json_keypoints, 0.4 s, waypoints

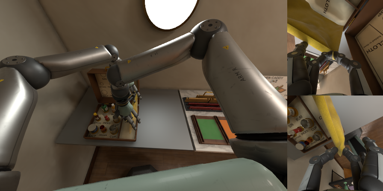R 416 57 259, -6 4 -100, -58 -82 0, 0, tips 0 -1 143, 23 77 145, 0 12 149, -23 77 146. L 617 -5 270, 0 -32 -95, 97 23 -8, 0, tips 0 2 143, 23 -77 145, 0 -10 148, -23 -77 145. Base. Head -8 48. Camera 135 -10 766, 66 -9 -75, -14 -99 0
{"right": {"points": [423.6, 52.1, 378.7, 422.1, 65.2, 259.0, 410.6, 48.8, 259.1], "thumb": [0.0, -1.1, 143.0], "index": [23.0, 77.3, 144.9], "middle": [0.0, 11.7, 149.4], "ring": [-23.0, 77.5, 145.6]}, "left": {"points": [616.7, 33.6, 383.5, 626.3, -2.8, 269.2, 606.9, -7.4, 270.8], "thumb": [0.0, 2.2, 143.4], "index": [23.0, -77.3, 145.1], "middle": [0.0, -9.9, 147.7], "ring": [-23.0, -77.5, 145.4]}, "base": [0.0, 0.0, 0.000], "head": [-0.136, 0.838]}

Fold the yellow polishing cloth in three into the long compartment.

{"right": {"points": [420.1, 49.8, 368.1, 418.7, 63.9, 248.5, 407.2, 47.0, 248.4], "thumb": [0.0, 25.1, 124.8], "index": [23.0, 76.6, 144.7], "middle": [0.0, -37.8, 110.5], "ring": [-23.0, 77.4, 145.6]}, "left": {"points": [613.9, 34.3, 374.0, 625.7, -3.2, 260.2, 606.3, -8.1, 261.6], "thumb": [0.0, -23.6, 125.2], "index": [23.0, -77.7, 144.8], "middle": [0.0, 37.8, 110.8], "ring": [-23.0, -76.7, 145.4]}, "base": [0.1, -0.1, 0.000]}
